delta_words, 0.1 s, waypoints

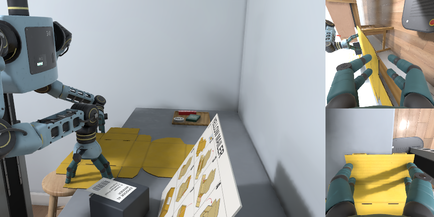R -238 486 832, 0 100 0, -99 0 11, 112, tips 18 -66 131, 19 66 131, -19 66 131, -19 -66 131. L -309 499 1273, 16 41 -90, 5 91 42, 33, tips 19 25 131, 19 -25 131, -19 -25 131, -19 25 131. Base. Camera 501, 0 28 96, 100 0 0

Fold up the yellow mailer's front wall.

R left 3 down 6 near 1 tipaway 0t500503501i500501500m500500500r500505502 L left 3 up 1 near 27 tipaway 0 open 1t500501499i500500500m500500500r500500500 B500500500
